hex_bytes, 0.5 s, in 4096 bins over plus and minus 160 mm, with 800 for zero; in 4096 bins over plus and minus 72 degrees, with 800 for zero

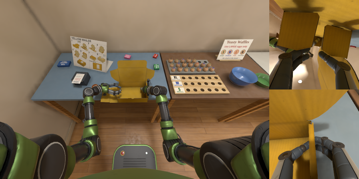R 108 727 520, 4 75 66, 100 -6 1, 4, tips 0 -14 142, 12 7 144, -12 7 142. L -125 672 468, 96 26 8, -11 12 99, 23, tips 0 21 146, 12 -20 147, -12 -20 146. Base. Camera 1574, 0 82 57, 100 0 0

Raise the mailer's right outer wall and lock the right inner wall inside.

800800800800800800FFF8007C982A80082682480080C81A800800800800800800CE380080A7FD800800800800800800800800800
